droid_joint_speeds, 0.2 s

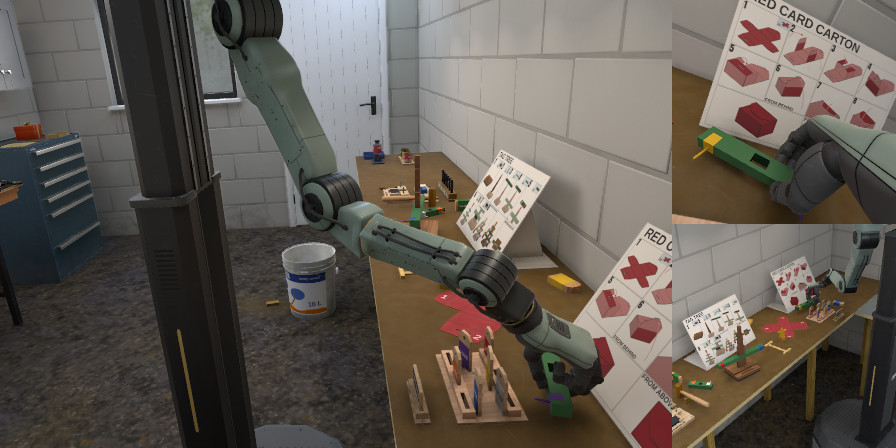R joints 40 25 60 31 -60 -37, 629 -308 53, 4 20 -98, 99 -17 0, 24, tips 20 35 148, 31 78 149, 8 78 150, -13 49 72. Torso joints 755. Base. Camera 344 -1049 601, -10 94 -32, 99 9 -6

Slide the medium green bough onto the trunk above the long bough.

[0.00, -0.01, 0.08, -0.02, -0.06, 0.04, 0.91, 0.000, 0.000, 0.000, 0.000, 0.000, 0.000, 0.000, 0.000, 0.000, 0.000, 0.001, -0.009, 0.000, 0.000, 0.000, 0.00]
